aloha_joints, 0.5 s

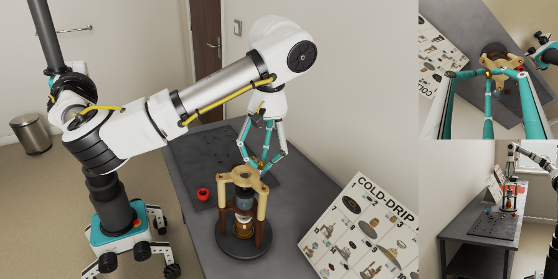R joints 137 74 -112 68 -87 111 66, 489 -579 1094, 0 1 -100, -28 96 1, 14, tips 0 -13 198, 11 6 199, -12 7 200. Torso joints 288. Base. Camera 230 -982 1497, 25 78 -57, 94 -34 -5
[2.395, 1.290, -1.955, 1.183, -1.511, 1.944, 1.159, 0.08, 0.000, -0.013, 0.198, 0.011, 0.006, 0.199, -0.012, 0.007, 0.200, 0.288, 0.000, 0.000, 0.000]

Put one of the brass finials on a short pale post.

[2.358, 1.326, -1.958, 1.170, -1.543, 1.900, 1.119, 0.00, 0.000, -0.005, 0.196, -0.003, 0.001, 0.194, 0.003, -0.002, 0.193, 0.288, 0.000, 0.000, 0.000]
